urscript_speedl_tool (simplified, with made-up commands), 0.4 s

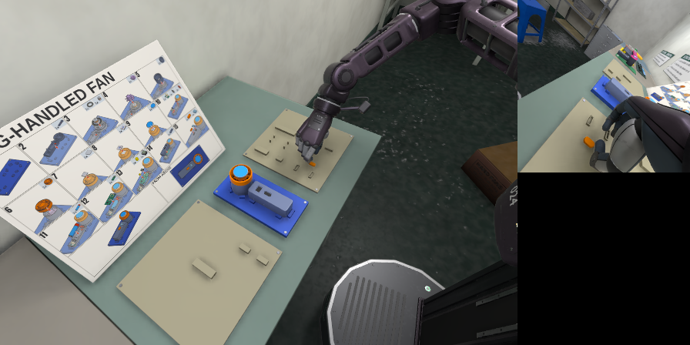R 127 532 456, -3 100 -4, -59 -5 -80, 8, tips 14 25 91, 15 53 92, 5 37 62, -8 33 55, -18 33 50. Base. Camera 561, -2 79 61, 100 2 0

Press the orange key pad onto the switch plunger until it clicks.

speedl(in_tool([-0.001, -0.002, 0.063, 0.00, -0.01, -0.03]), a=5)
rq_move(230)
set_thumb([0.000, 0.000, 0.000])
set_index([0.000, 0.000, 0.000])
set_middle([0.000, 0.000, 0.000])
set_ring([0.000, 0.000, 0.000])
set_little([0.000, 0.000, 0.000])
set_base([0.000, 0.000, 0.000])
